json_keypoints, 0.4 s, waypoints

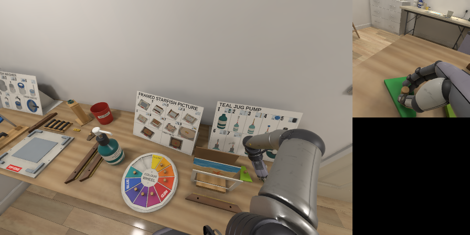R 213 -540 25, -30 -52 -80, -86 50 0, 11, tips 12 28 105, 20 52 105, 6 51 105, -8 33 55. Base. Camera 128 -27 696, 67 -21 -71, -30 -95 0
{"arm": {"points": [248.6, -478.1, 120.9, 226.1, -548.2, 24.8, 198.9, -532.3, 24.8], "thumb": [12.3, 27.5, 104.5], "index": [19.8, 51.9, 105.0], "middle": [5.8, 51.4, 105.3], "ring": [-8.0, 33.3, 55.5]}, "base": [0.0, 0.0, 0.000]}

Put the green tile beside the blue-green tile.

{"arm": {"points": [248.4, -478.5, 120.6, 221.0, -545.7, 24.4, 203.7, -535.6, 24.4], "thumb": [13.1, 34.3, 102.9], "index": [20.0, 48.9, 104.9], "middle": [5.0, 48.1, 104.2], "ring": [-8.0, 33.8, 54.5]}, "base": [0.0, 0.1, 0.000]}
